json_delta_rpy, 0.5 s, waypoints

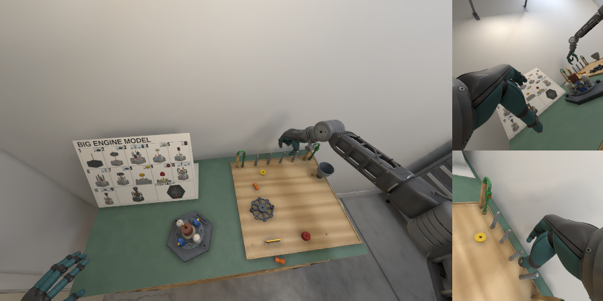R 687 -343 115, 0 0 -100, 86 51 0, 26, tips 15 19 124, 15 75 125, 6 43 74, -10 40 66. L 299 376 150, 64 -42 -64, -55 34 -76, 96, tips 15 12 123, 21 -106 124, 4 -106 125, -13 -107 122. Base. Camera 235 -9 721, 62 -8 -78, -12 -99 0

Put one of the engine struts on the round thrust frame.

{"right": {"position": {"x": 0.3, "y": 0.6, "z": -31.9}, "rotation": {"roll": 0.2, "pitch": 0.2, "yaw": 0.1}, "grip": 0.13, "thumb": {"thumb_x": -0.6, "thumb_y": 8.8, "thumb_z": 0.0}, "index": {"index_x": 0.4, "index_y": -10.6, "index_z": 0.1}, "middle": {"middle_x": 0.2, "middle_y": 0.0, "middle_z": 0.1}, "ring": {"ring_x": 0.0, "ring_y": 0.0, "ring_z": 0.1}}, "left": {"position": {"x": 0.2, "y": -0.1, "z": 0.1}, "rotation": {"roll": 0.1, "pitch": 0.2, "yaw": 0.4}}, "base": {"forward": -0.2, "left": 0.0, "turn_left": 0.0}}
